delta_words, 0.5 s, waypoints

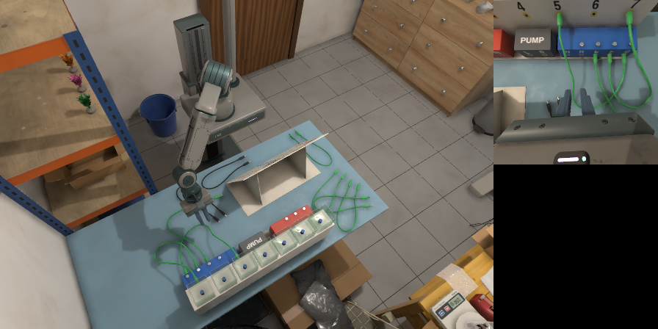R -143 1127 455, 26 89 -37, -81 -1 -59, 17. Base. Camera 1266, 2 84 53, 100 -2 0

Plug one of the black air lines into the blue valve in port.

R right 29 down 77 away 58 tipaway 2 ccw 14 tipleft 1 open 1 B500500500
